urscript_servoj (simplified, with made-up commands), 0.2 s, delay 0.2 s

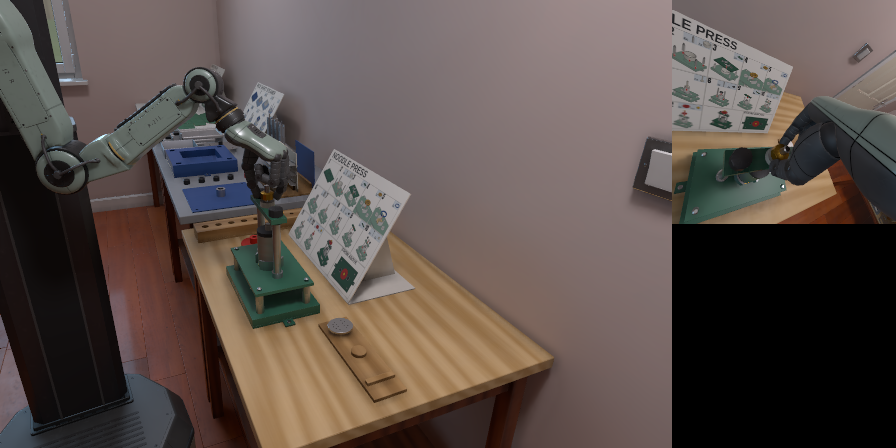R joints -67 9 117 -11 -91 14, 302 473 1026, 0 0 -100, 65 76 0, 16, tips 21 31 149, 21 78 150, 8 54 85, -14 50 75. Torso joints 765. Base. Camera 1246 85 1397, -78 47 -40, 51 86 3
servoj([-1.1676, 0.1581, 2.0489, -0.1835, -1.5834, 0.2439])
rq_move(219)
set_thumb([0.021, 0.031, 0.149])
set_index([0.021, 0.078, 0.150])
set_middle([0.008, 0.054, 0.085])
set_ring([-0.014, 0.050, 0.075])
set_torso([0.765])
set_base([0.000, 0.000, 0.0000])

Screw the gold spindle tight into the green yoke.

servoj([-1.1683, 0.1590, 2.0477, -0.1849, -1.5844, 0.2448])
rq_move(236)
set_thumb([0.000, 0.038, 0.149])
set_index([0.040, 0.073, 0.150])
set_middle([0.008, 0.054, 0.084])
set_base([0.000, 0.000, -0.0001])
